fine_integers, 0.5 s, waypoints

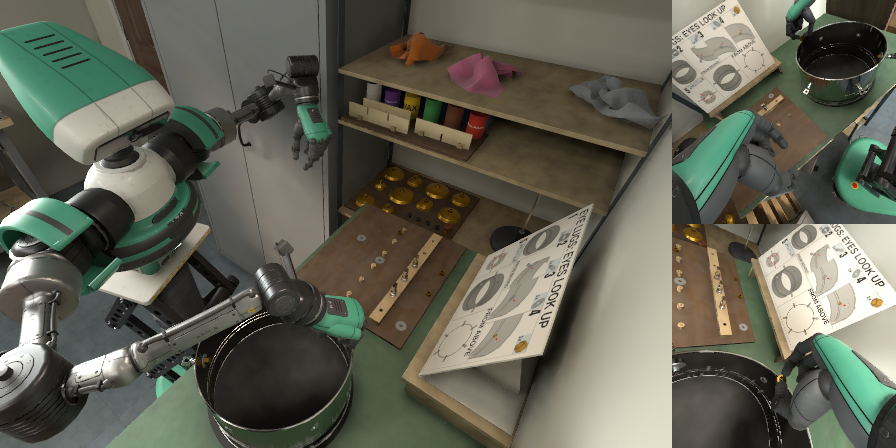R 552 -144 207, -3 2 -100, 87 49 -1, 3, tips 19 33 107, 19 57 108, 6 45 63, -10 43 56, -22 42 51. L 330 234 317, -29 -13 -95, -82 55 18, 17, tips 15 -24 124, 15 -69 125, 7 -43 74, -10 -41 66, -21 -39 59. Base. Camera 656 -499 833, -22 70 -68, 95 30 0
55239,-14381,20731,-15685,-26775,-100,275,1880,3328,10693,1883,5666,10796,635,4541,6279,-982,4288,5598,-2182,4196,5054,33023,23383,31740,13586,-24694,-437,1686,1479,-2431,12424,1520,-6945,12503,663,-4290,7376,-970,-4068,6592,-2138,-3939,5934,0,0,0

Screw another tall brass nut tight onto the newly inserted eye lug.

50791,-12068,20769,-17883,-20268,-547,0,1948,3947,10385,1966,5158,10481,636,4550,6282,-999,4270,5590,-2131,4156,5079,37419,19072,26281,15388,-17955,-996,1692,1528,-2513,12424,1485,-6991,12501,658,-4293,7317,-971,-4069,6606,-2120,-3949,5930,-6,-3,-6
